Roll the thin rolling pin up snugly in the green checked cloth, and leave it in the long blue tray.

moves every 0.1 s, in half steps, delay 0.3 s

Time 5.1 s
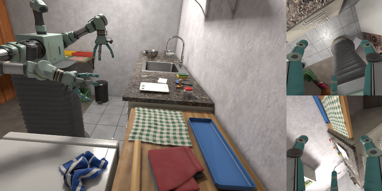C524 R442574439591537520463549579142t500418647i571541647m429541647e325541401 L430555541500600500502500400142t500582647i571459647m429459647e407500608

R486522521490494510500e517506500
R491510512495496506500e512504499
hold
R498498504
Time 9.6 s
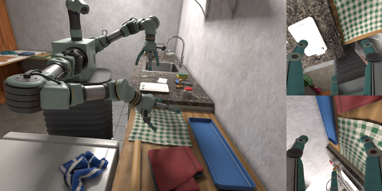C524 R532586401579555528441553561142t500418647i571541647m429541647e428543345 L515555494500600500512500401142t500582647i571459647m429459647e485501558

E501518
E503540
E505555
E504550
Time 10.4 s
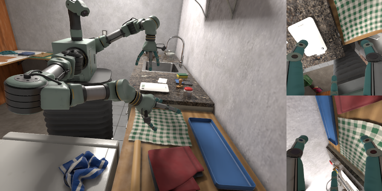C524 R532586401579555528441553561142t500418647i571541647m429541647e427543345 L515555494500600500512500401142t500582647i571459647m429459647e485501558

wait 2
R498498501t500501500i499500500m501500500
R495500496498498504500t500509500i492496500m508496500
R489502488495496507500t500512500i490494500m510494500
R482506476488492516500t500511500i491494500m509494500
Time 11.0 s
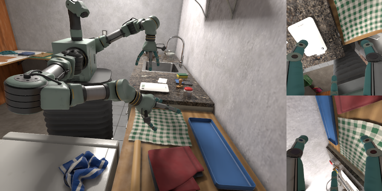C524 R532586401579555528441553561142t500418647i571541647m429541647e427543345 L515555494500600500512500401142t500582647i571459647m429459647e485501558

R475508464484488521500t500508499i491495499m509495499
R468512454479482528500t500506500i491495500m509495500
R463514448477478532500t500505500i491495500m509495500
R461516444474476536500t500506500i490494500m510494500
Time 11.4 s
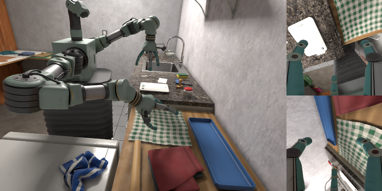C524 R530587399576558528439552559125t500430647i561535647m439535647e427543345 L515555494500600500512500401142t500582647i571459647m429459647e485501558

R458516443474476536500t500507500i490494500m510494500
R458518443475478537500t500508500i490494500m510494500
R458518443475478537500t500508500i490494500m510494500
R460518442475478537500t500508500i491495500m509495500
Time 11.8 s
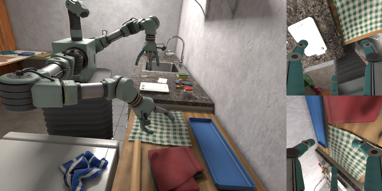C524 R525590391563573527425548546104t500437647i551529647m449529647e424541345 L515555494500600500512500401142t500582647i571459647m429459647e485501558

R460518442473476537500t500508500i496498500m504498500
R459520441473476537500t500508500i497498500m503498500
R458526439473476537500t500502500
R456534435473478537500t500507499i488493497m512493497
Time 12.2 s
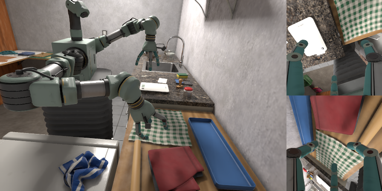C524 R518594381544587523412536530079t500447647i539522647m461522647e426541345 L515555494500600500512500401142t500582647i571459647m429459647e485501558

R454544432474478536500t500503500i499499500m501499500
R455548434476480535500t500505500i501501500m499501500
R456550440479482531500i505503501m495503501
R465540451482486524500t500502500
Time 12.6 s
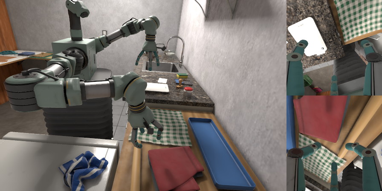C524 R512599371523596514403521514068t500453647i534520646m466520646e430542345 L515555494500600500512500401142t500582647i571459647m429459647e485501558

R473530465485490518500
R484514479
hold
hold
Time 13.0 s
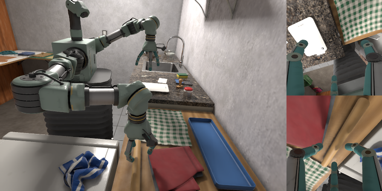C524 R504607361504600504400504502066t500458647i535520646m465520646e432543346 L515555494500600500512500401142t500582647i571459647m429459647e485501558

hold
hold
R497512502
R496528500
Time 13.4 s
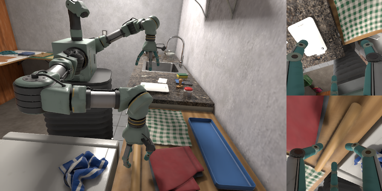C524 R502609358500600500400500500066t500458647i535520646m465520646e433543346 L515555494500600500512500401142t500582647i571459647m429459647e485501558

R494548501
R496558500
R497552502
R497538502
hold
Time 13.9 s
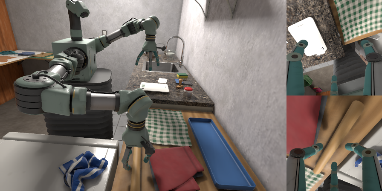C524 R502613358500600500400500500066t500458647i535520646m465520646e433543346 L515555494500600500512500401142t500582647i571459647m429459647e485501558

R497506502
hold
hold
R498496501
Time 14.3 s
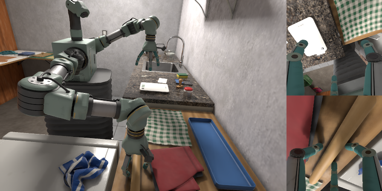C524 R502621358500600500400500500066t500458647i535520646m465520646e434544346 L515555494500600500512500401142t500582647i571459647m429459647e485501558

hold
Rt500508500i493496500m507496500 Lt500492500i493504500m507504500
Rt500512500i490494500m510494500 Lt500488500i489506500m511506500
R499496503t500512500i490494500m510494500 Lt500489500i490506500m510506500
Rt500512500i490494500m510494500 Lt500491500i491505500m509505500
Rt500501499i498499499m502499499 Lt500494500i490506500m510506500
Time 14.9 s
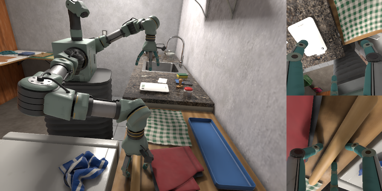C524 R502621358500600500400500500064t500460647i535520647m465520647e434544346 L515555494500600500512500401142t500580647i570460647m430460647e485501558

Rt500502498i496498498m504498498 Lt500495500i490506500m510506500
Rt500505497i493495496m507496496 Lt500495500i491505500m509505500
Rt500507498i492495497m508495497 Lt500493500i490506500m510506500
R497492502t500508498i492495497m508495497 L497500502500498500500t500492500i490506500m510506500
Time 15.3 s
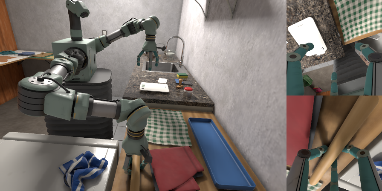C524 R502621358500600500400500500041t500471647i524515647m476514647e434545346 L515555494500600500512500401115t500567647i556467647m444467647e485501558

R497486502t500509498i494495498m506495498 L495502503500494500500t500492500i490506500m510506500
R499470505i495495498m505495498 L492508502500486500500t500492500i490506500m510506500
R501452509 L489516502500476500500t500492500i490506500m510506500
R504440528t500509497 L487522501500468500500t500491500i489506500m511506500
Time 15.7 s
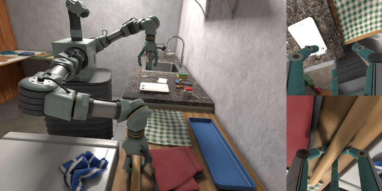C524 R502621358500600500400500500034t500472646i519513644m481513644e434545346 L515555494500600500512500401092t500559647i545474647m456474647e485501558

R508438551500502500500 L484530500500460500500t500490500i490506500m510506500
R515448582 L481532499501454502500t500488500i495503500m505503500
R520460606500502500500 L481534499501450502500t500488500i496502500m504502500
R523472623500502500500 L481536499501450502500t500491500
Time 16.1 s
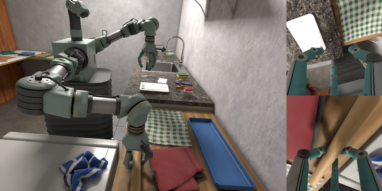C524 R502616359500600500400500500032t500472646i518513644m482513644e434544346 L514557494500600500522500402067t500549647i533481647m467481647e486502559

R525478631500504500500e579516521 L481536499500450500500t500497499i494504498m506504498
R526480633e588514528 L479536500500450500500t500496500i499500500m501500500
R526482633500504500500 L479534500500450500500t500497499i497501499m502501499
R523490632500504500500 L479536500501450502500t500493498i495503498m505503498
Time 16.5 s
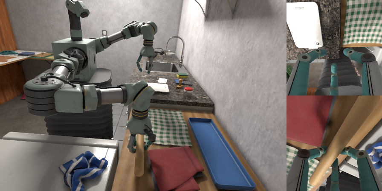C524 R505609373500600500400500501031t500472646i517513644m482513644e440545347 L511563494499600501546501411048t500535647i527485647m473485647e487506560

R523500632 L481536499501450502500t500498500i502499500m498499500
R523508632500504500500 L481536499501450502500
R525514631 L481534499502450499500
R525518631502504499500 L478534499500450500500
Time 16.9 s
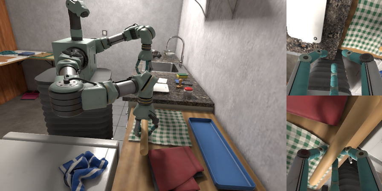C524 R510607394500600500400500503031t500472646i517513644m482513644e453547352 L508569493498600501569502427040t500531646i523486646m477486646e489510561

R525520631502504499500 L481534499500450500500
R522524621 L481536499501450502500
R518530607 L481536499501450502500
R512538581500502500500 L481534499501452502500
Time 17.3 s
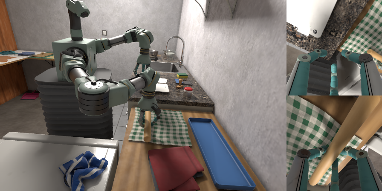C524 R514609414500600499400500505031t500472646i517513644m482513644e469551361 L506575493498600501586502449044t500530647i526485646m474485646e491515561

R507546552 L481530499500456500500
R503542526 L484524500500464500500
R499530510 L488516500500472500500
R498516504 L491510501500482500500
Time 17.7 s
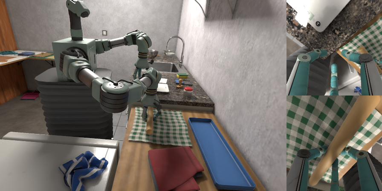C524 R518614432500600500400500506031t500472646i517513644m483513644e482555372 L503581493497600500597503474044t500530647i526485646m474485646e492520561

R498506501
hold
hold
Rt500510497i495494498m505494498
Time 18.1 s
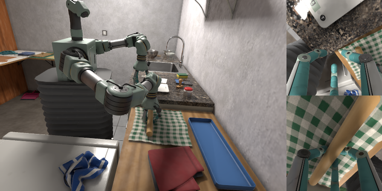C524 R518620435500600500400500507031t500472646i517513644m483513644e484559374 L502585492496600500600504491044t500530647i526485646m474485646e493524562

hold
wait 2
L497496502
L495496503
hold
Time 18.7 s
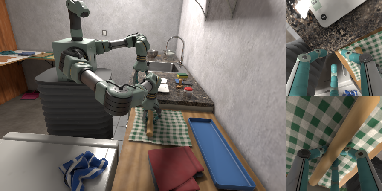C524 R518621435500600500400500507030t500473646i517513644m483513644e483559374 L501585492496600500600504493044t500530647i526485646m474485646e493524562

hold
hold
hold
Rt500509497i497495498m503495498 L498498497
Rt500502499i504499501m496499501 L497500490
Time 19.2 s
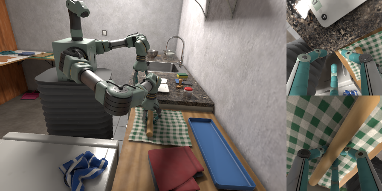C524 R518621435500600500400500507030t500473646i516513644m484513644e483559374 L501585492496600500600504493044t500530647i526485646m474485646e493524562

Rt500494500i512504502m488503502 L497502479
Rt500492500i514505502m486505502 L498504469
R497488502t500492500i514505501m486505501 L498506457
R496478500i508503501m492503501 L500508449
R493460495t500498500i503501500m497501500 L499510443
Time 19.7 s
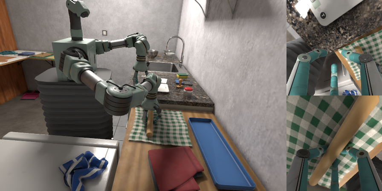C524 R518621435500600500400500507040t500470646i522515646m478514646e483559374 L501585490496600500600504493044t500530647i526485646m474485646e493524561

R487448485 L499512443
R470442464t500501500i499500500m501500500 L498516445e507522445
R452450440499500503500 L499522450
R436464417 L498532457
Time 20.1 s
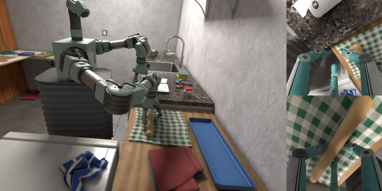C524 R518618435500600500400500507058t500463646i532518647m468518646e483557374 L501587482496600500600504493044t500530647i526485646m474485646e495525553

R428482403500500504500 L497540463
R424500401500500504500 L499548470
R427512406500500504500 L498552476
R440518424 L499556482
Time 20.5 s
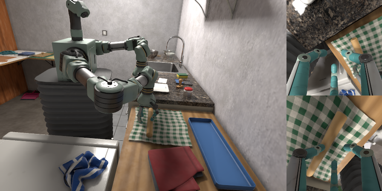C524 R511610425499600500400499507056t500464646i531518647m469518646e477552367 L502591474496600500600504493044t500530647i526485646m474485646e496528545

R456518444499500503500 L499558482
R473512469 L499558487
R488506486 L498558489
L499552494
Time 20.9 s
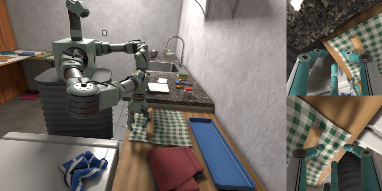C524 R500612410497600500400497507056t500464646i531518647m469518646e461550355 L502600470496600500600504493044t500530647i526485646m474485646e496534540

L498546497
L497534499
L497524499
L497514502
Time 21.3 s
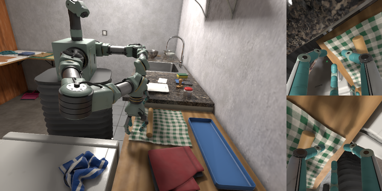C524 R498614407497600500400497507056t500464646i531518647m469518646e456550353 L502609468496600500600504493044t500530647i526485646m474485646e497541538

hold
hold
hold
hold
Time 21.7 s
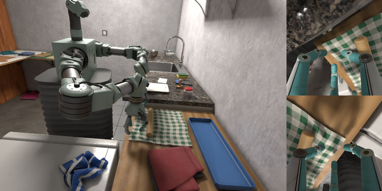C524 R498614407496600500400496507056t500464646i531518647m469518646e456550353 L502613467496600500600504493044t500530647i526485646m474485646e497544537

R499504503t500504500i496497500m504498500 L500504500
R499512503 L502512499
R502524503t500504500i496497500m504498500 L503526498
R502532503i496498499m504498499 L504532500500498500500
R502532503t500510498i487493496m512493496 L503534501
R499528503t500503499i496498499m504498499 L501530502
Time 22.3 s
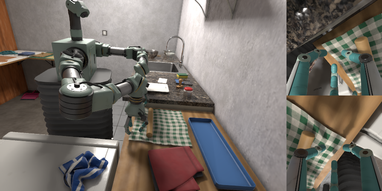C524 R498615408496600500400496507050t500467646i529516647m471517646e456551353 L502614467496600500600504493044t500530647i526485646m474485646e497545537

R499518503t500508498i490494497m510494497 L498520501
R498512501t500496501i506504502m495503502 L498512501
Rt500496502m494503502
Rt500493502 L496506500
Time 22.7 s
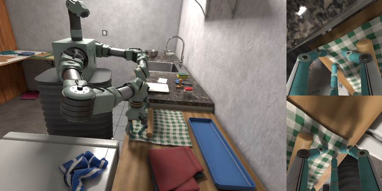C524 R499620408496600500400496507033t500474645i520512644m479512644e457553354 L503620467496600500600504494044t500530647i526485646m474485646e496549536

Rt500493502
Rt500492502i504502501m496502501 Lt500501501
R498504501t500492503m496502502
Rt500492503 Lt500502501
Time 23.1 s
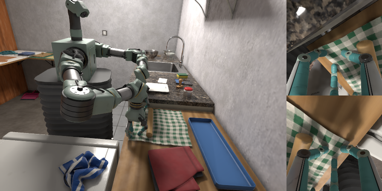C524 R499621408497600500400497507037t500474645i524514646m476514645e457553354 L503621467497600500600503494043t500529646i526485646m474485646e496549536

R498502501t500500502i498498501m502499501 L496504500t500496500i497502500m504502500
R498502501t500502502m503498501 L496502500
R497500502t500503501i496498500m504498500 L496500500i496502500
R493502504t500504500i495498500m504498500 L491500501t500496500i497502500m504502500
R489502504t500505500i495498500m505497500 L488500500i497502500m504502500
R487502505i496497500 L486500499t500497500i497502500
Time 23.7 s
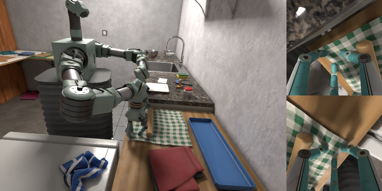C524 R499621408497600500400497507037t500474646i524514647m477513647e457553354 L503621467497600500600503494038t500526646i524486646m477486646e496549536

R487502505t500504500i496497500m504498500 L487500498t500497500i496502500m504502500
R487502505t500504500i496497500m505498500 L487500498t500497500m504502500
R487502505t500504500i495498500m505498500 L487500498t500497500i496502500m504502500
R487502505t500504500i495498500 L487500498t500497500m504502500
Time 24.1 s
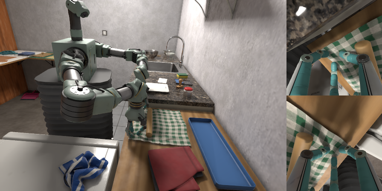C524 R498621408497600500400497507027t500479646i519511647m482510647e457553354 L502621467497600500600503494030t500523646i520488646m480488646e496549536

R487502505t500504500i495498500m505498500 L486500496t500497500i497502500m504502500
R487502505t500504500i496497500m505498500 L486500496t500497501i496502500m504502500
R487502505t500504500i496497500 L487500498t500497501m504502500
R487502505t500504500i496497500m505498500 L487500498t500496500i496502500m504502500
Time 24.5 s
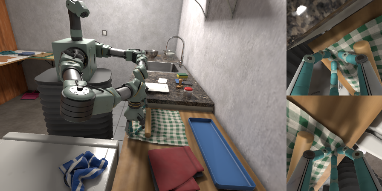C524 R497621409497600500400497507016t500483646i514508647m486507647e456553354 L501621466497600500600503494022t500520646i517490646m484491647e496549535

Rt500504500i495498500m505498500 L488500500t500495500i496502500m505503500
Rt500504500i495498500m505498500 Lt500495500i496502500m505503500
R497498502t500505500i494498500m503500500 L495498503t500496500i496502500m505502500
R498494501i498500499m501501499 L501492502t500495500i496502500m506502499
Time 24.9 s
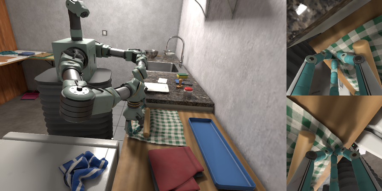C524 R496621410497600500400497507007t500487646i510505647m490505647e456553354 L500621465497600500600503494014t500516646i513492646m488493647e496549535

R505482501t500507497i490496495m510496495 L508480502t500495500i496503500m506502499
R512464500t500518489i476487483m525488484 L514462501t500495500i495503500m506503499
R519452501t500527482i466480470m535481471 L517452502t500494499i494503499m506503499
R517450502t500529479i463479465m537480466 L515452503t500493499i493504499m507504499
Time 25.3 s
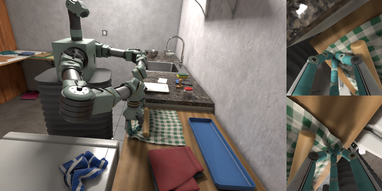C524 R496620410497600500400497507005t500489648i509505648m490504648e456553354 L499620465496600500600504494006t500511647i510494647m491495648e496549535

R513462502 L511464503t500496499i492504498m503502498
R505476501 L505476501t500496498i495503498m506503497
Lt500484492i481511488m520512487
Lt500474484i470518475m533519474
